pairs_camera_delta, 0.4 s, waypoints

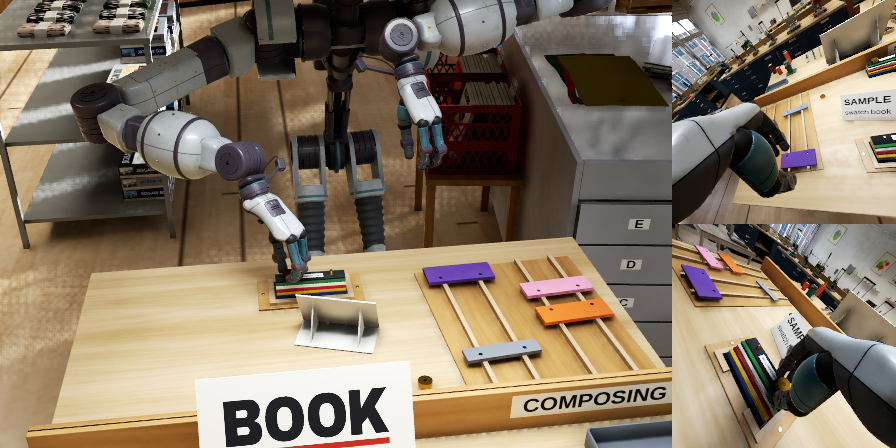R -102 96 1724, 4 89 46, 62 34 -71, 23, tips 22 37 153, 34 79 155, 9 82 155. L 175 -146 1747, 1 87 50, -49 -43 76, 38, tips 21 -29 153, 30 -87 155, 6 -87 155. Base. Camera 1022, -2 -86 -50

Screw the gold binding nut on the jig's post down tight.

R: position x=+0 y=+0 z=+1 rotation rx=+0.1 ry=+2.8 rz=+1.6 grip=-18 thumb thumb_x=+1 thumb_y=+11 thumb_z=-2 index index_x=-1 index_y=-6 index_z=-2 middle middle_x=+0 middle_y=-5 middle_z=-2 | L: position x=+0 y=+0 z=+0 grip=+1 thumb thumb_x=+0 thumb_y=+0 thumb_z=+0 index index_x=+0 index_y=+0 index_z=+0 | base forward=+0 left=+0 turn_left=+0.0
